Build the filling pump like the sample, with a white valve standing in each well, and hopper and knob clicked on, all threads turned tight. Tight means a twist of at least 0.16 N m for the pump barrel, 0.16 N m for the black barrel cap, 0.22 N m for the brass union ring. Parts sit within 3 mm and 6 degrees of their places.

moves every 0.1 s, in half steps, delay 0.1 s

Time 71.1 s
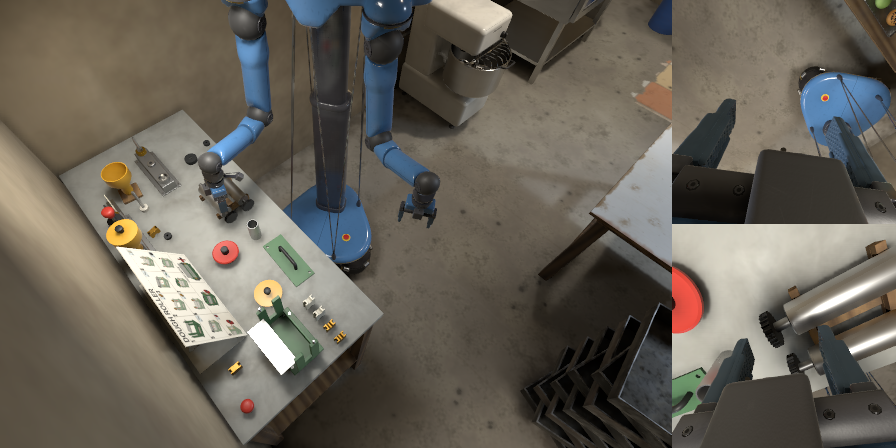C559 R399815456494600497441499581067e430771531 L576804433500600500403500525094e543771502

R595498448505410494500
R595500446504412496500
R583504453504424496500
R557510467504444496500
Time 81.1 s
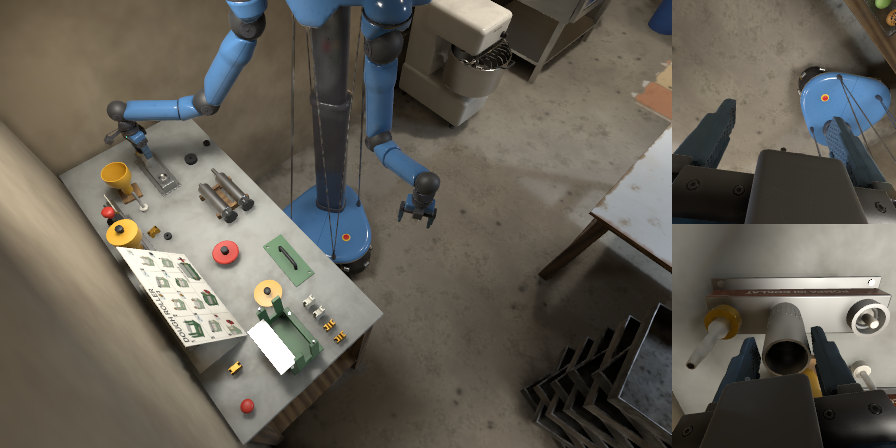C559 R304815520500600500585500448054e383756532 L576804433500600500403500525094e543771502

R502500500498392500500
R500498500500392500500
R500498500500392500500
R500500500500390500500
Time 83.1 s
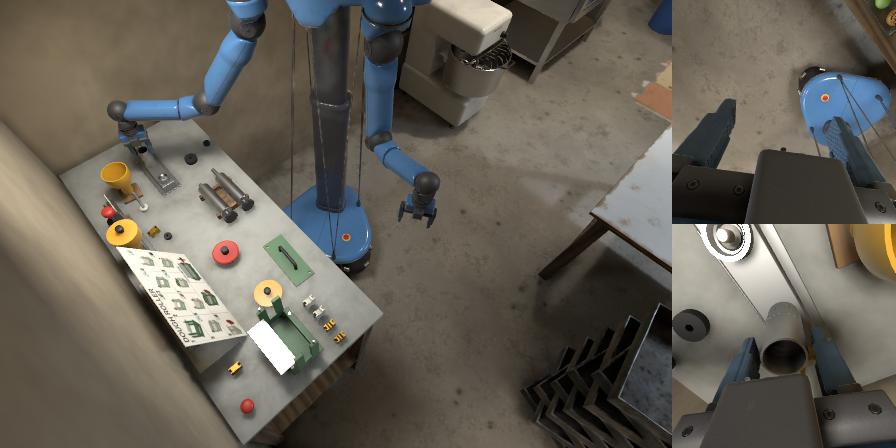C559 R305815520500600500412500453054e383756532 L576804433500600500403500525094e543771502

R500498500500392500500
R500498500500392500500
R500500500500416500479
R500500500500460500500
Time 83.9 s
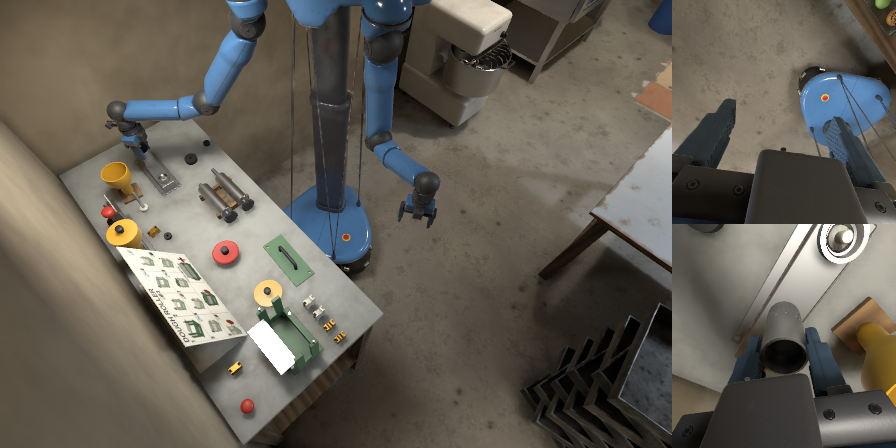C559 R304815520500600500494500400043e383756532 L576804433500600500403500525094e543771502

R502500500500526500500
R502500500500570500500
R500500500500598500500
R500500500500606500500
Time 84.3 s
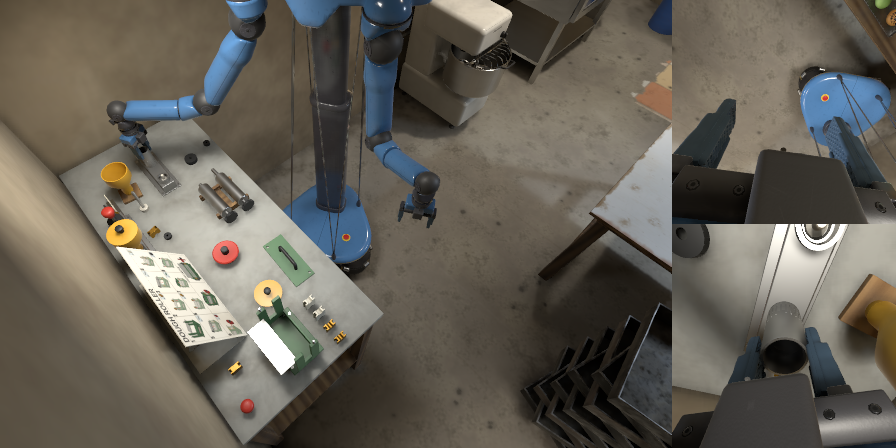C559 R305815520500600500460500409043e383756532 L575804433500600500403500525094e543771502

R500500500500610500500
R500498500500610500500
R500498500500608500500
R500498500500608500500
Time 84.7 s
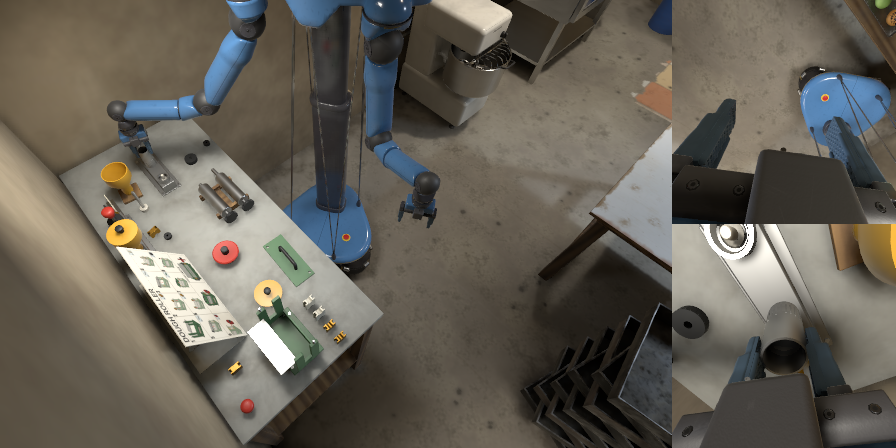C559 R305815520500600500405500469043e383756532 L576804433500600500403500525094e543771502

R500498500502610500500
R500498498502608500500
R498498498500608500500
R498498500500610500500
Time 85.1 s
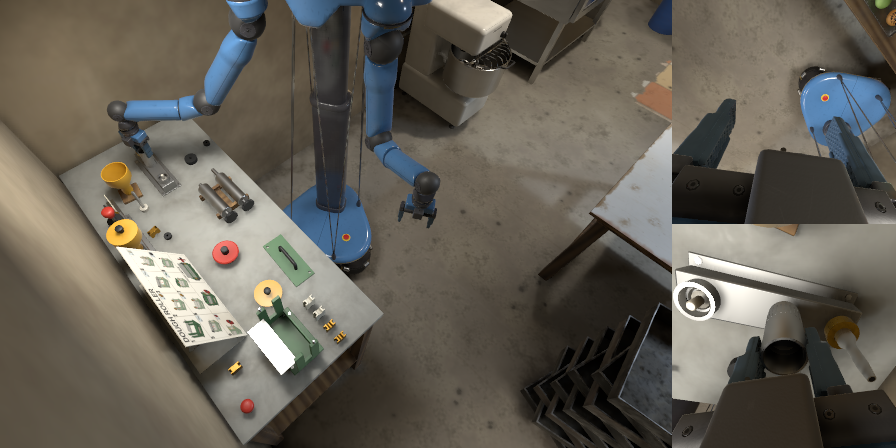C559 R305816520501600500419500558043e383756532 L576804433500600500403500525094e543771502

R498498500500608500500
R498498500500608500500
R498498500500610500500
R498498500502610500500
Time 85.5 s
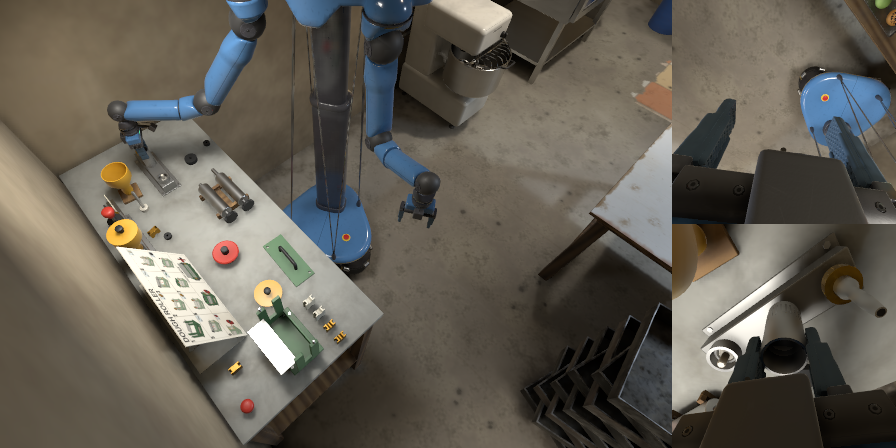C559 R305816520501600500478500598043e384756532 L576804433500600500403500525094e543771502

R498498500502608500500
R498498500502608500500
R498498502502610500500
R498498502502610500500
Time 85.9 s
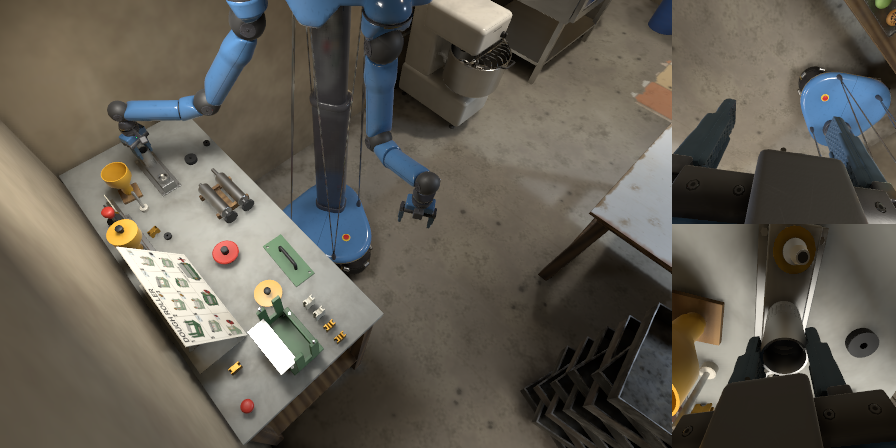C559 R305816520500600500566500575043e384756532 L576804433500600500403500525094e543771502

R498498502502608500500
R498496502502608500500
R498496502502608500500
R500496502500608500500
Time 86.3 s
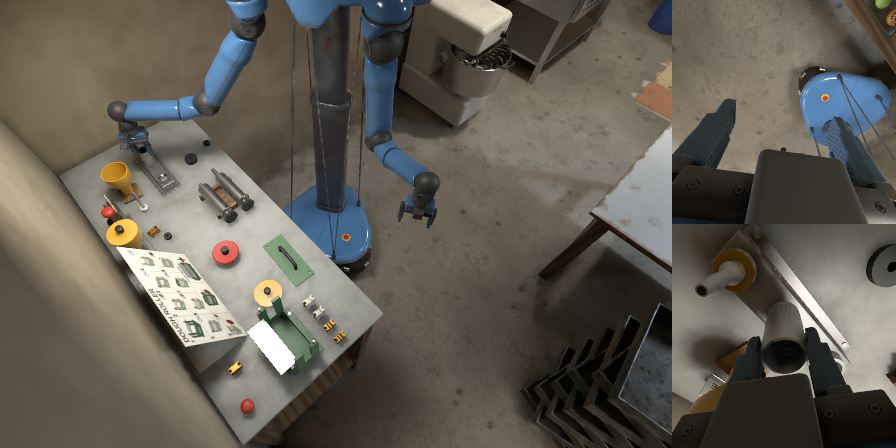C559 R305816520500600500600500501043e384756532 L576804433500600500403500525094e543771502

R500496502500610500500
R500496502500610500500
R500496502500608500500
R500496502500608500500
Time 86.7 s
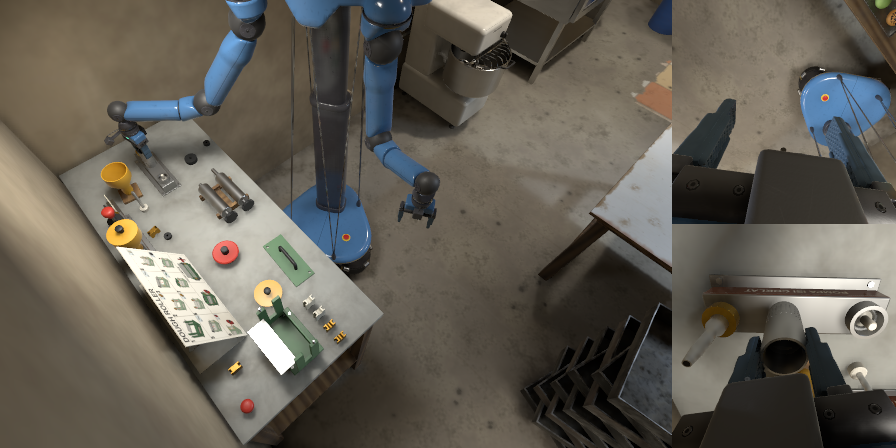C559 R305816520500600500568500427043e384756532 L575804433500600500403500525094e543771502

R500496502500584500500
R500496502500540500500
hold
hold
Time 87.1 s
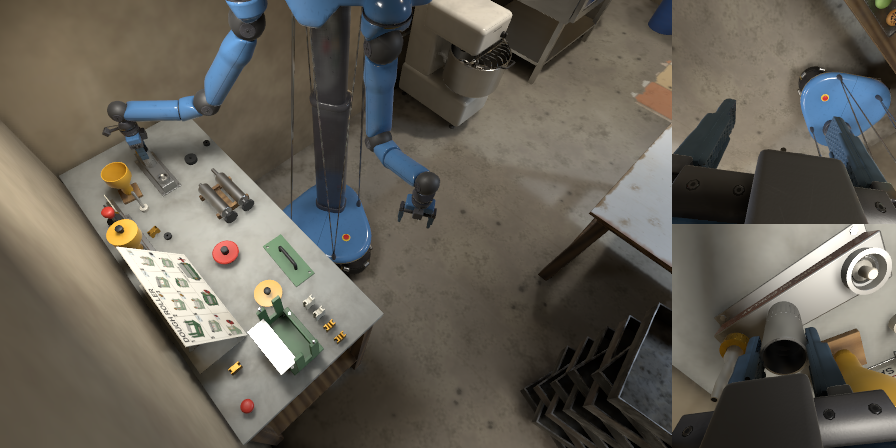C559 R305816520500600500535500406043e384756532 L576804433500600500403500525094e543771502

R500496502500500500511
hold
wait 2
R502496500
hold
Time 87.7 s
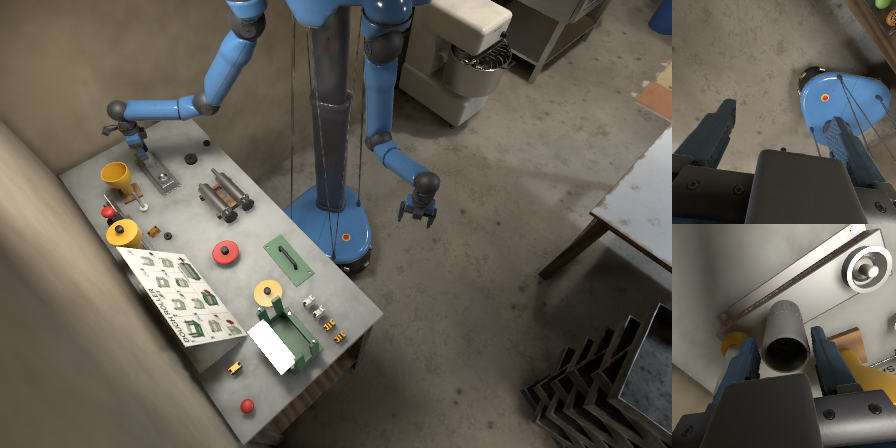C559 R304815520500600500535500406054e384756532 L576804433500600500403500525094e543771502

R502502500500492498500
R500500500500454498500
R500500500500412500500
R502500500500394500500
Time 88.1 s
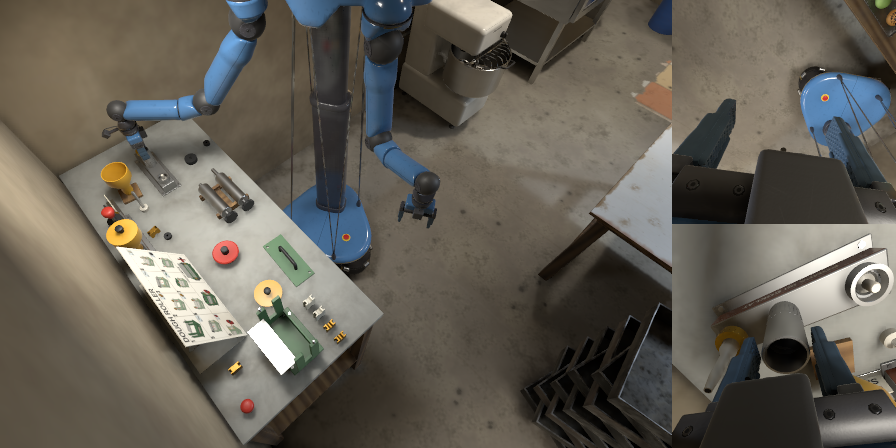C559 R304815520500600500565500424054e383756532 L576804433500600500403500525094e543771502

R502500500500392500500
R500500500500392500500
R500500500500392500500
R500500500498392500500
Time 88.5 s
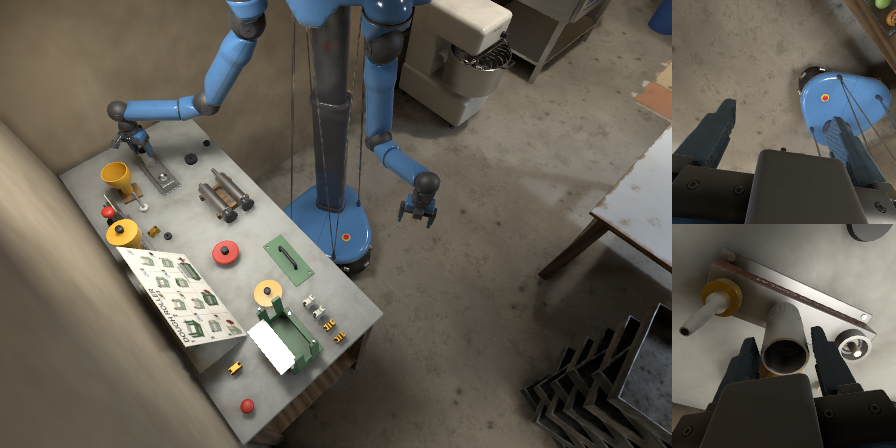C559 R305815520500600500600500497054e383756532 L576804433500600500403500525094e543771502

R500500500498390500500
R500500500500390500500
R500500500500392500500
R500500500500392500500
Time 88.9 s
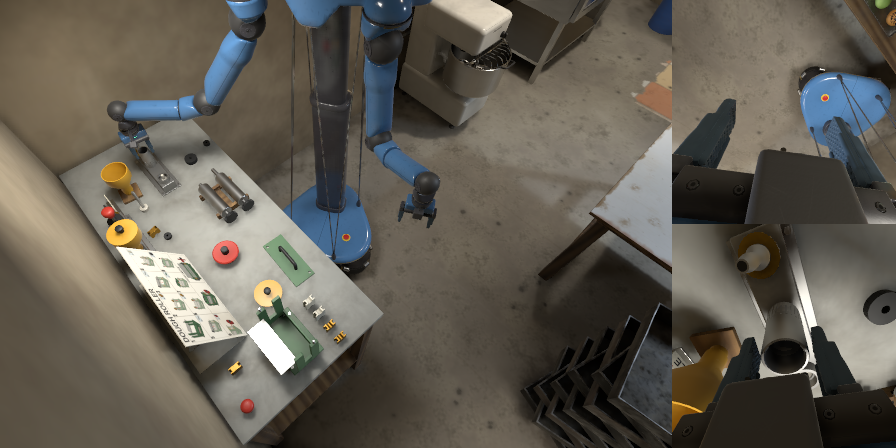C559 R305816520500600500576500565054e384756532 L576804433500600500403500525094e543771502

R500498500500392500500
R500498500500392500500
R500500500500390500500
R500500500500390500500
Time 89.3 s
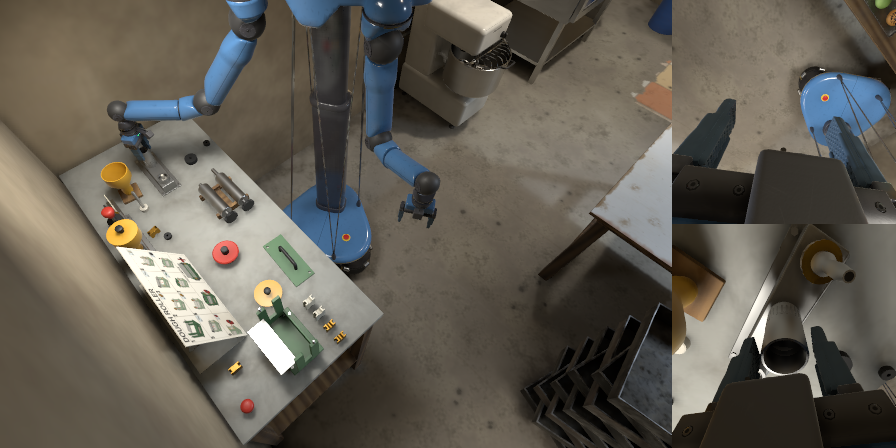C559 R305815520500600500503500600054e383756532 L576804433500600500403500525094e543771502

R500500500500392500500
R500500500500392500500
R500500500500392500500
R500500502500392500500
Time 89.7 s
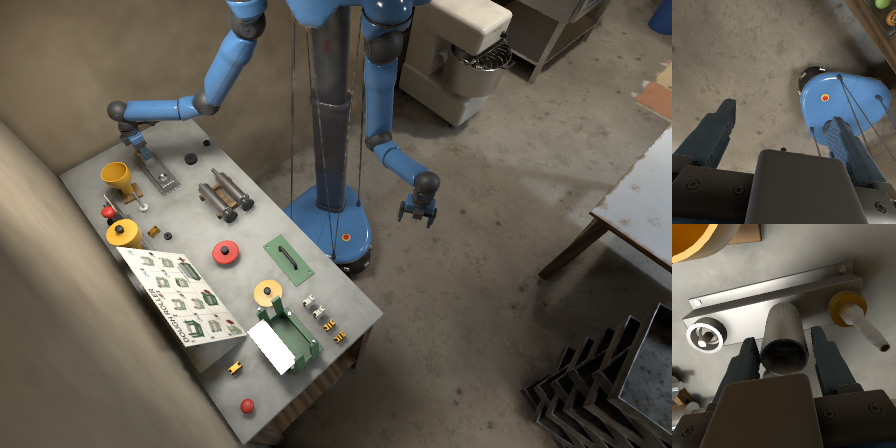C559 R305816520500600500421500561054e383756532 L576804433500600500403500525094e543771502

R500500502500392500500
R500500500500392500500
R500500500500392500500
R500498500500390500500
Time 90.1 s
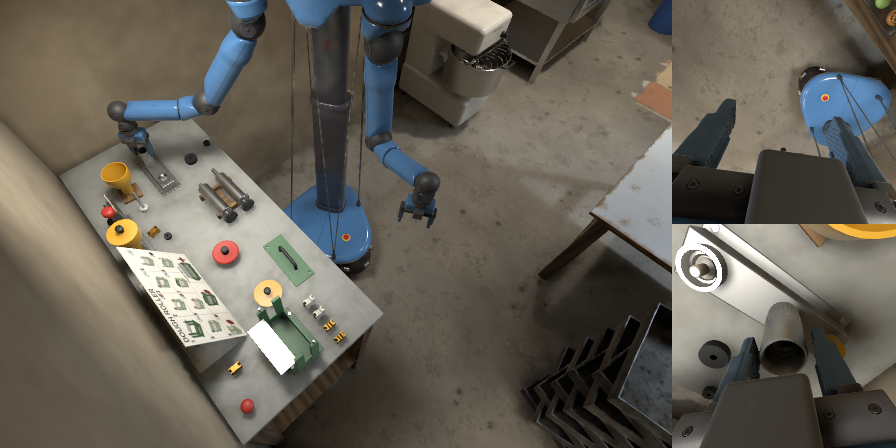C559 R305816520500600500400500493054e383756532 L576804433500600500403500525094e543771502

R500498500500390500500
R500500500500392500500
R502500500500392500500
R502500500500392500500
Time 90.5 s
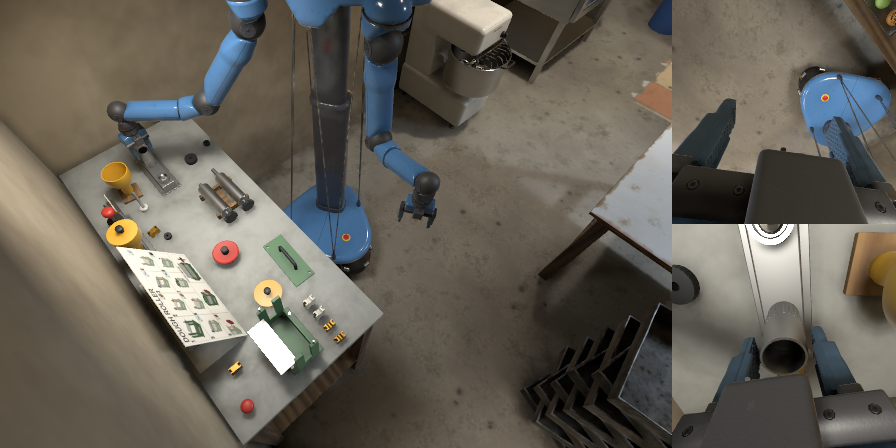C559 R305816520500600500447500415054e383756532 L576804433500600500403500525094e543771502

R500500500500398500479
R500500500500438500500
R500500500500480500500
hold
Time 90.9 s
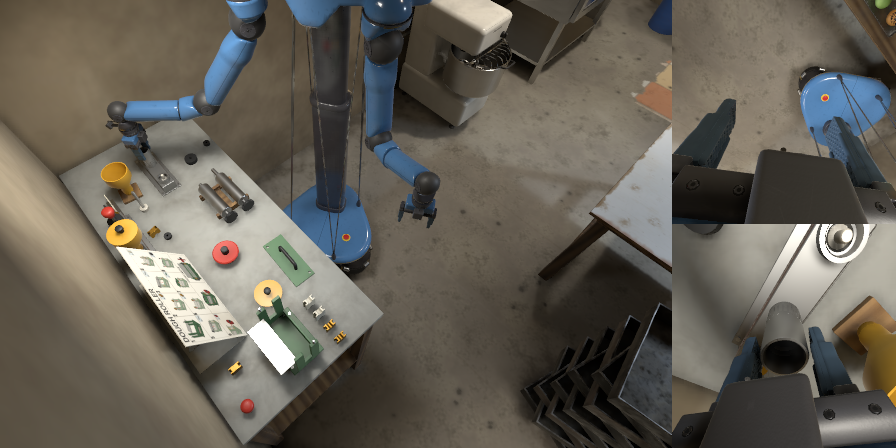C559 R305816520500600500493501400044e383756532 L576804433500600500403500525094e543771502

hold
hold
R500500500500508500500
R500500500500546500500
R500500500500588500500
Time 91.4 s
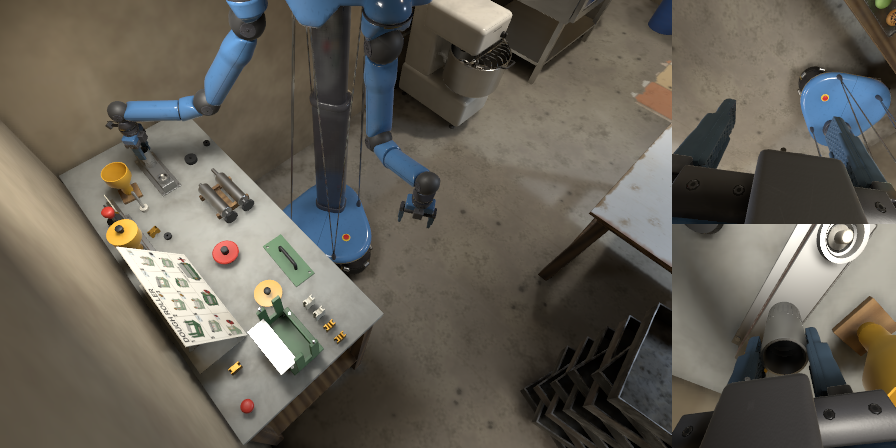C559 R305816520500600500486501401043e383756532 L576804433500600500403500525094e543771502

R500500500500606500500
R500500500500608500500
R500498500500608500500
R500498500500608500500
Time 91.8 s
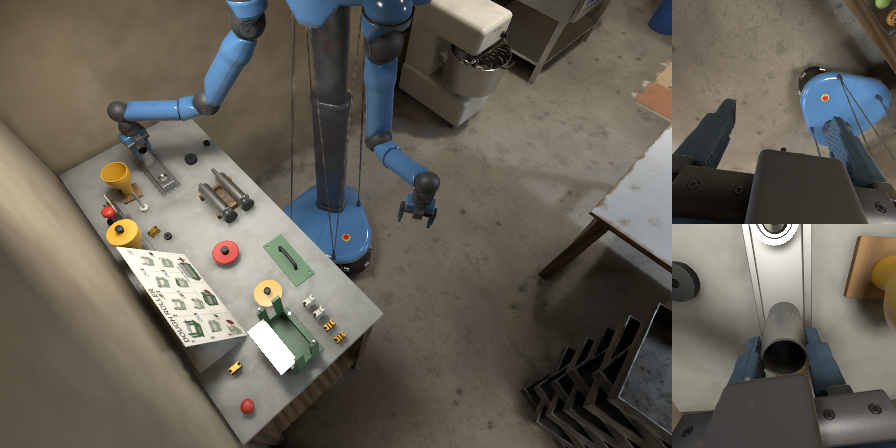C559 R305816520500600500419501441043e383756532 L576804433500600500403500525094e543771502

R500498500500608500500
R500498500500610500500
R500498500500610500500
R500498500502608500500
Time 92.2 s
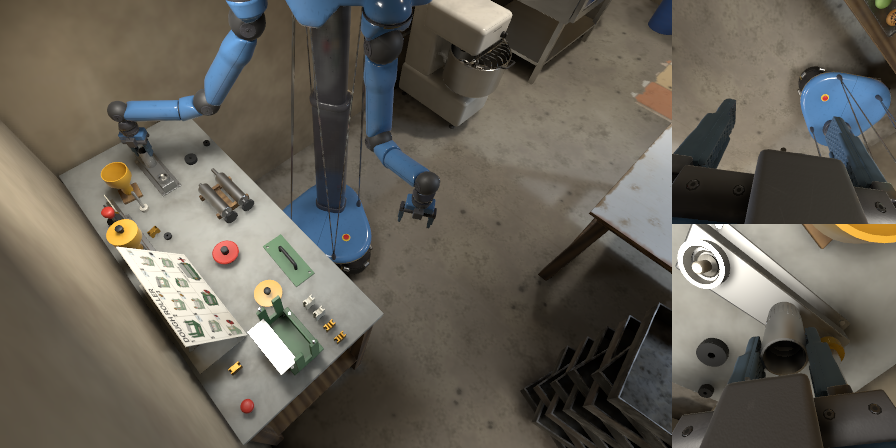C559 R305816520501600500400501510043e383756532 L576804433500600500403500525094e543771502

R498498500502608500500
R498498500500608500500
R498498500500608500500
R498498500500608500500
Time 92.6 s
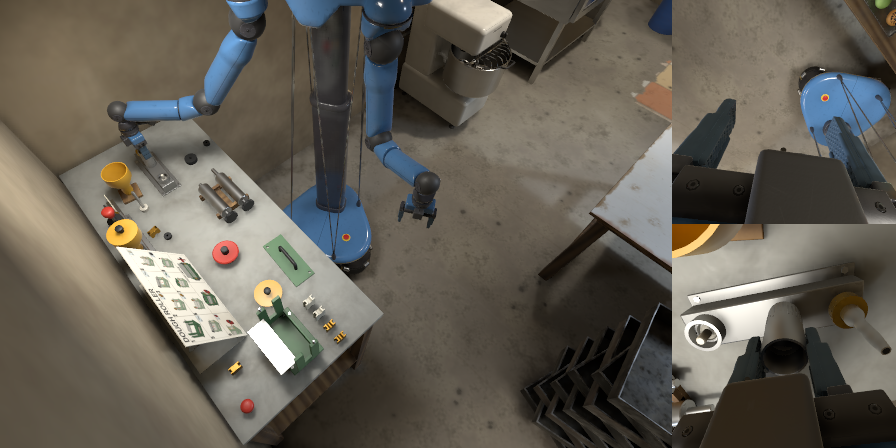C559 R305816520501600500440500580043e383756532 L576804433500600500403500525094e543771502

R498498500502610500500
R498498500502610500500
R498498500502608500500
R498498502502608500500
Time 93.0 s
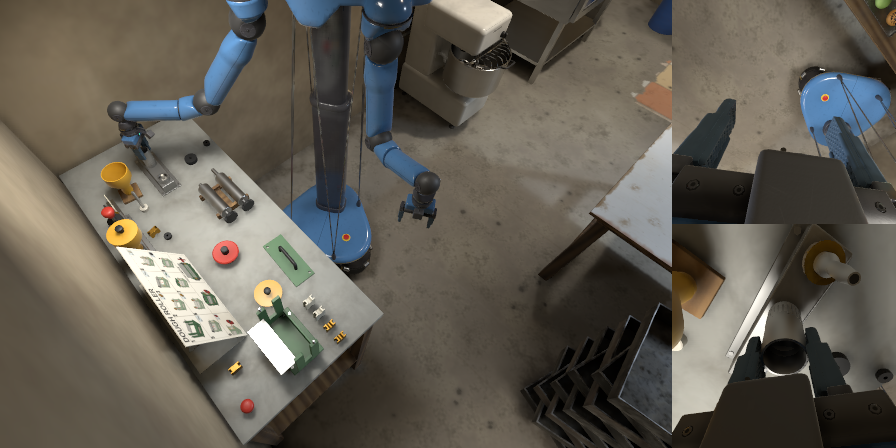C559 R305816520501600500530500595043e383756532 L576804433500600500403500525094e543771502

R498498502502610500500
R498498502502610500500
R500498502502608500500
R500496502502608500500
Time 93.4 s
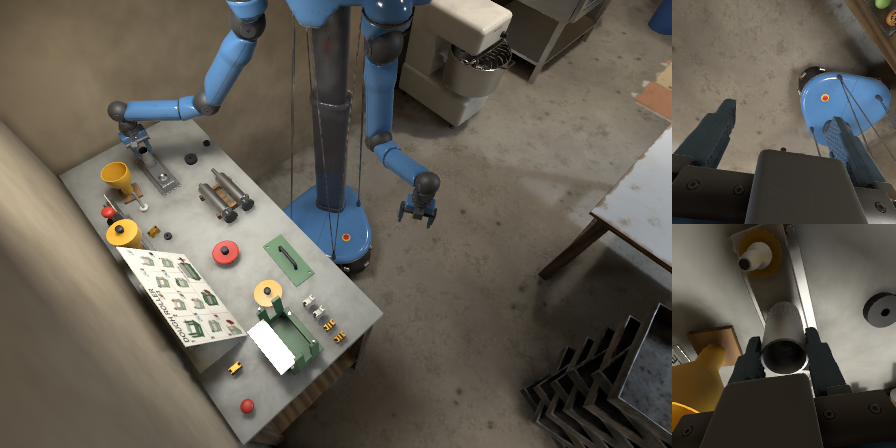C559 R305816520500600499586500551043e384756532 L576804433500600500403500525094e543771502

R500496502502608500500
R500496500502610498500
R500496500500610498500
R500496500500608500500
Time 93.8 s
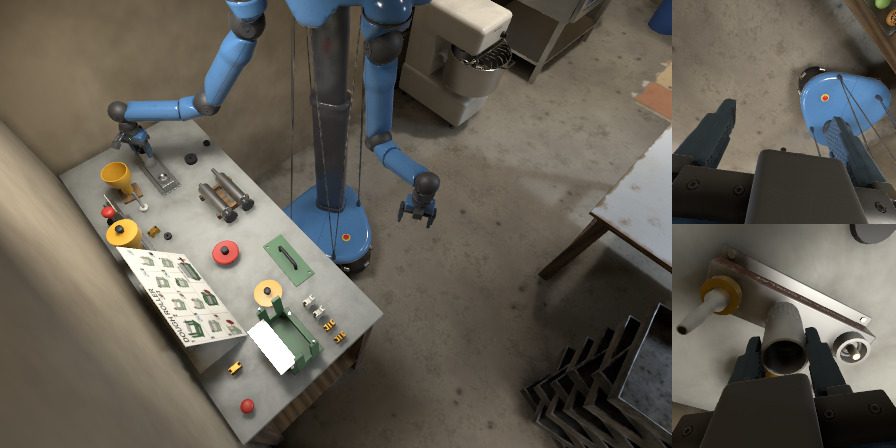C559 R305816520500600500595500470043e384756532 L575804433500600500403500525094e543771502

R500496502500608500500
R500496502500600500500
R500496502500562500500
R500496500500522500500
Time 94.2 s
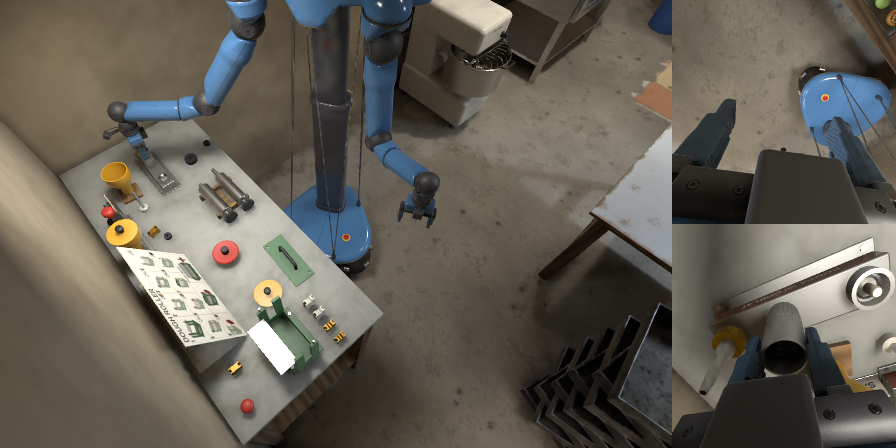C559 R305816520500600500539500408043e384756532 L575804433500600500403500525094e543771502

hold
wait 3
R500496502500500500511
hold
hold
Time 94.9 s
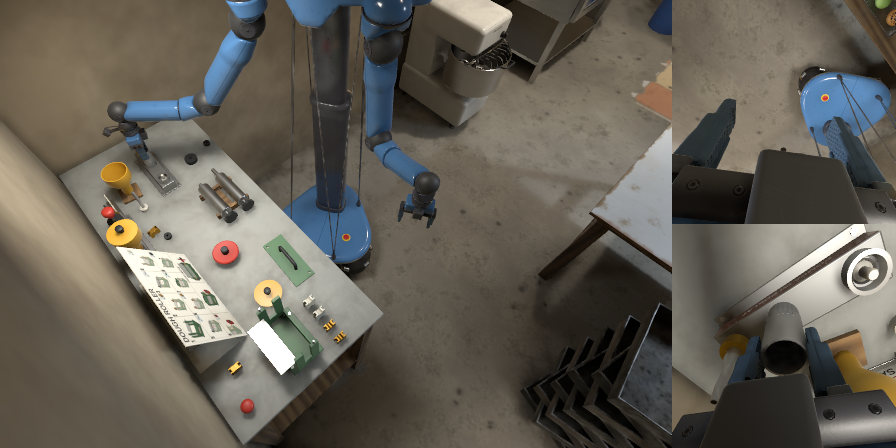C559 R305816520500600500535500406043e384756532 L576804433500600500403500525094e543771502

hold
hold
hold
R502502498500476500500
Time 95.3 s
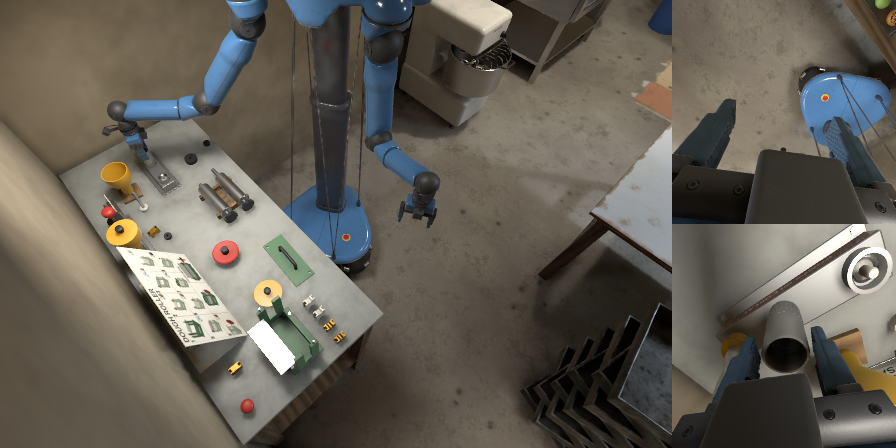C559 R304816520500600500535500406054e383756532 L576804433500600500403500525094e543771502

R500500498500432500500
R500500500500404500500
R500500500500396500500
R502500500500394500500
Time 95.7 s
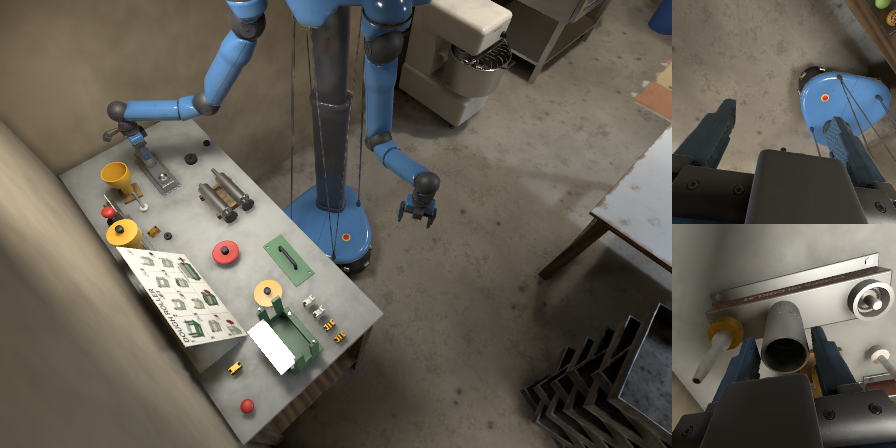C559 R304816520500600500572500430054e383756532 L576804433500600500403500525094e543771502

R500500500500394500500
R500500500500396500500
R500500500500396500500
R500500500500394498500
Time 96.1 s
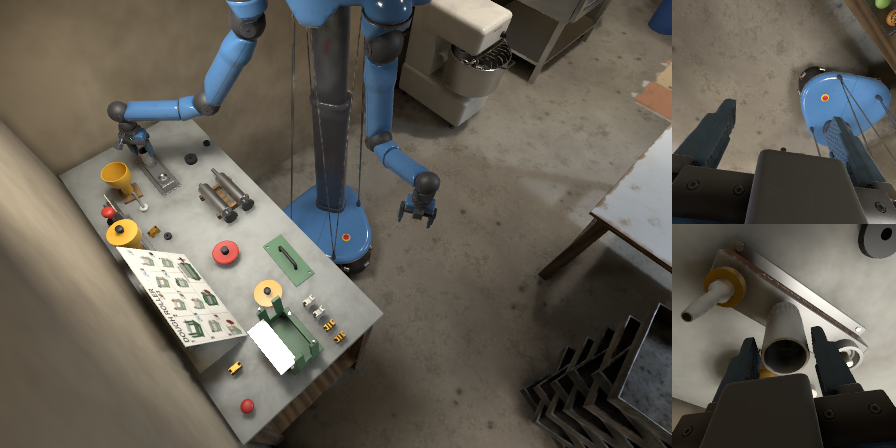C559 R305816520500600500600500504054e384756532 L576804433500600500403500525094e543771502

R500500502500394498500
R500498502500396500500
R502500500498396500500
R500500500498394500500
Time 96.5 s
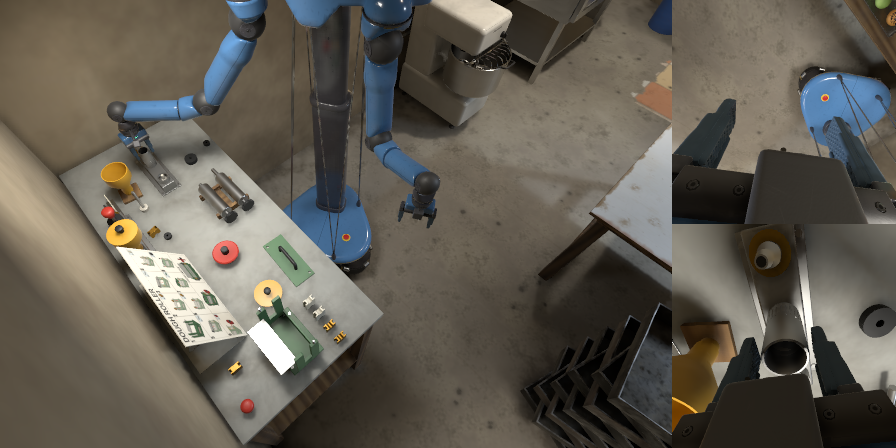C559 R304816520500600500566499575054e383756532 L576804433500600500403500525094e543771502

R500500500500394500500
R500500500500394500500
R500500500500396500500
R500500500500396500500
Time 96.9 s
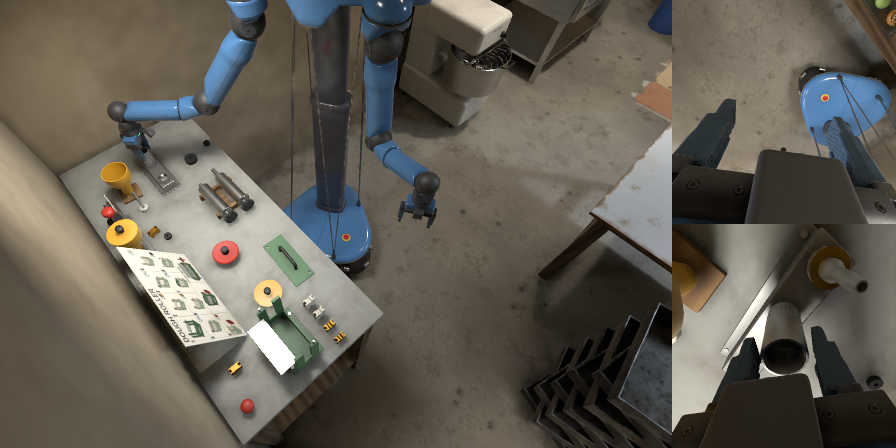C559 R305816520500600500491500600054e383756532 L576804433500600500403500525094e543771502

R500500500500394500500
R500500500500394500500
R500498500500396500500
R500498500500420500479
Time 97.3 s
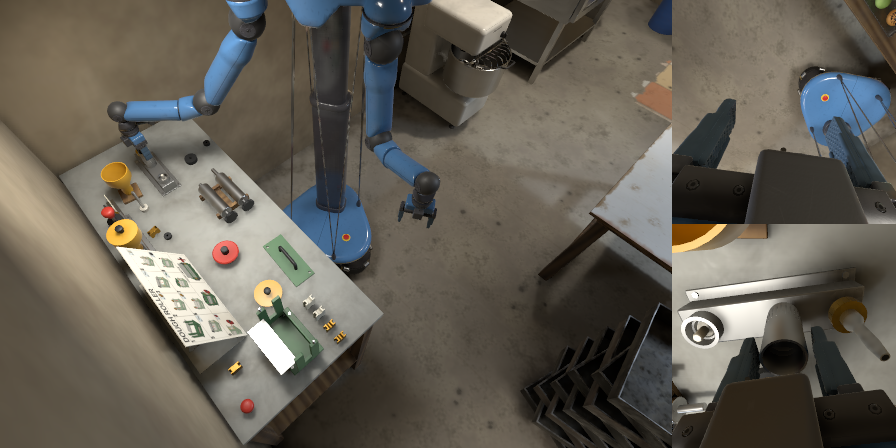C559 R305816520500600500416500554054e383756532 L576804433500600500403500525094e543771502

R500500500500462500500
R500500500500490500500
hold
hold
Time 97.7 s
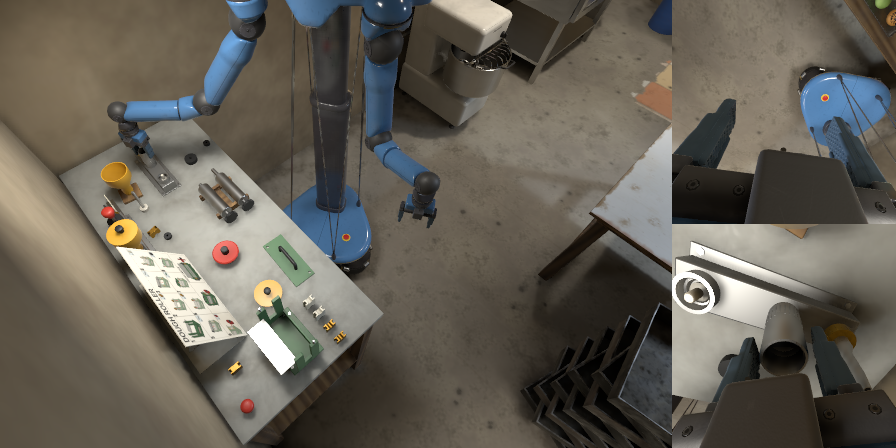C559 R305816520501600500404500529044e383756532 L576804433500600500403500525094e543771502

hold
R500500502500524500500
R500500502500564500500
R500500500500590500500
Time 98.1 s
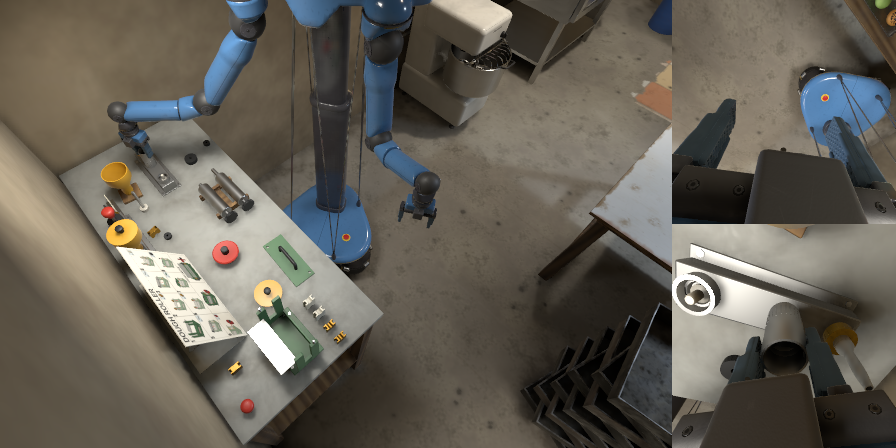C559 R305816520501600500407500536043e383756532 L576804433500600500403500525094e543771502

R500498500500598500500
R500498500500598500500
R500498502500598500500
R500498502502600500500
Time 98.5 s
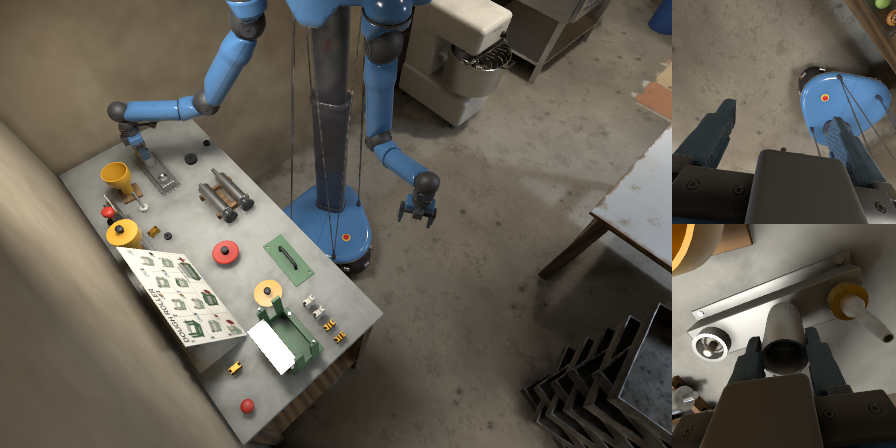C559 R305816520501600500462500593043e383756532 L575804433500600500403500525094e543771502

R500498500502600500500
R500498500502598500500
R500498500502598500500
R500498500502598500500
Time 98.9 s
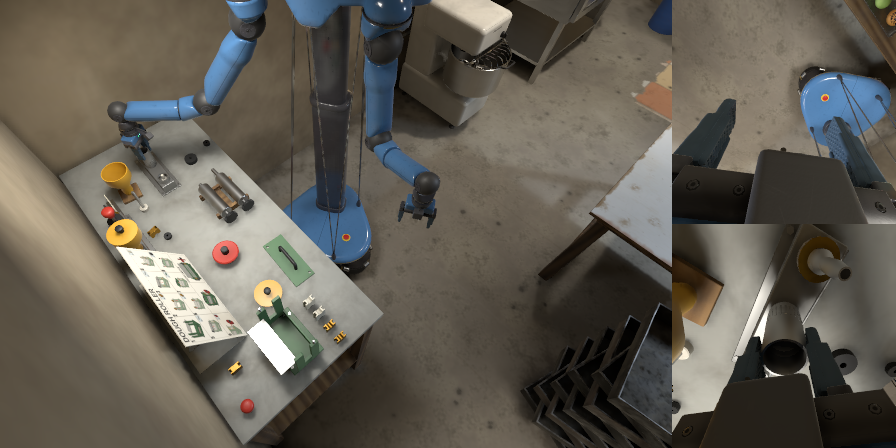C559 R305816520500600500537500593043e383756532 L576804433500600500403500525094e543771502

R500498500502598500500
R500498500502598500500
R500498500502600500500
R500498500502600500500
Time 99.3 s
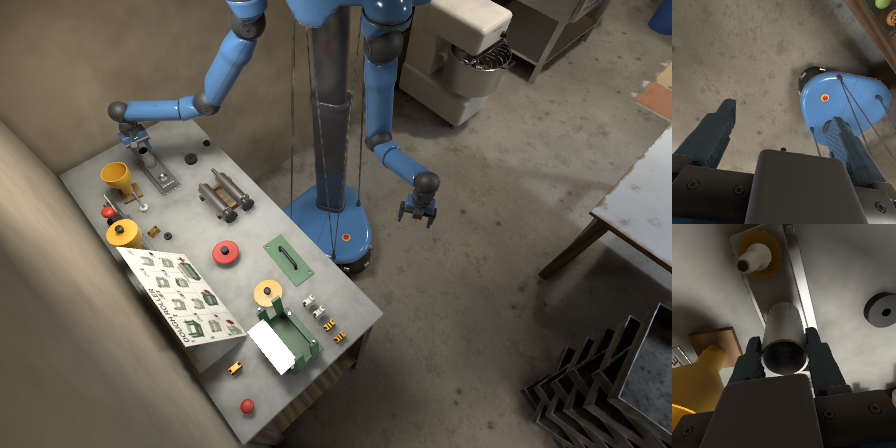C559 R305816520500600500586500551043e384756532 L576804433500600500403500525094e543771502

R500498500500598498500
R500498500500598498500
R500498500500600500500
R500498500502578500500
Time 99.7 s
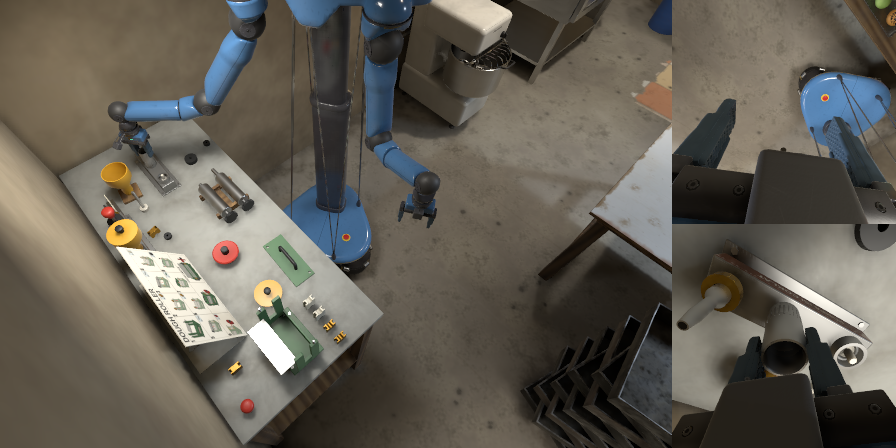C559 R305817520500600500598500478043e384756532 L576804433500600500403500525094e543771502

R498498500500540498500
hold
hold
R500498502500504500500
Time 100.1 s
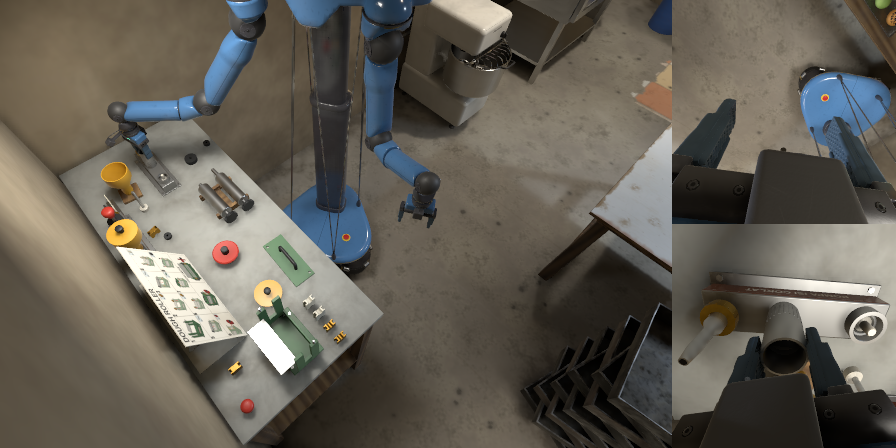C559 R305816520500600500585500447043e383756532 L576804433500600500403500525094e543771502

hold
hold
R500498500500516500500
R500498502500526500500
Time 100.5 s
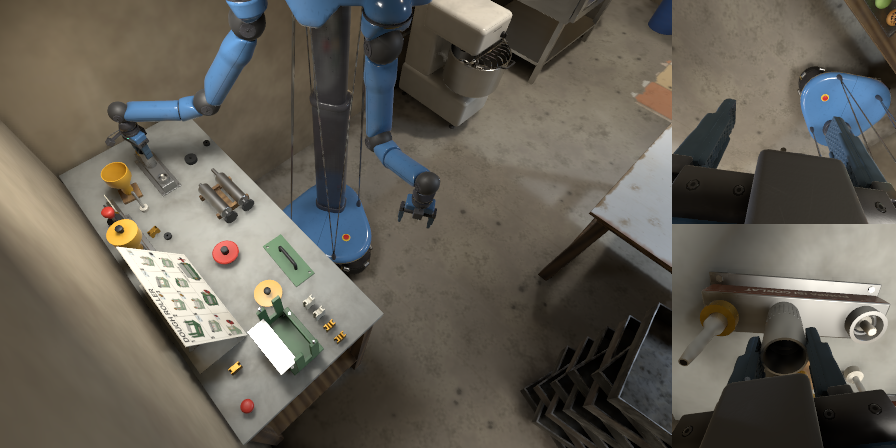C559 R305816520500600500582500443044e383756532 L576804433500600500403500525094e543771502

R500498502500520500500
hold
hold
R500498500500514500500
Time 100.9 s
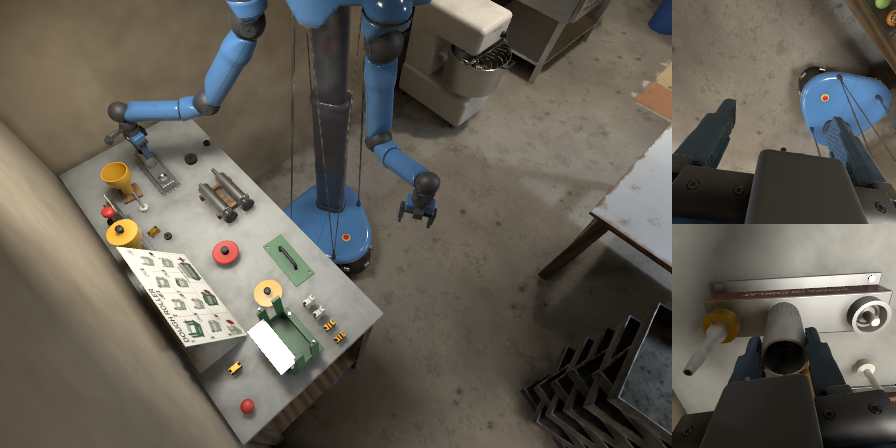C559 R305816520500600500577500436043e384756532 L576804433500600500403500525094e543771502

R500498500500526500500
R500498500500522500500
R500498502500512500500
hold
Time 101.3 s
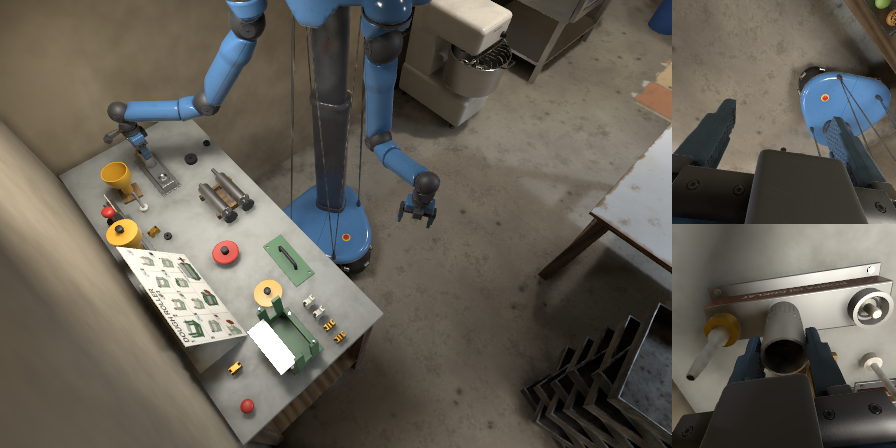C559 R305816520500600500571500429043e384756532 L575804433500600500403500525094e543771502

hold
R500498502500508500514
hold
hold
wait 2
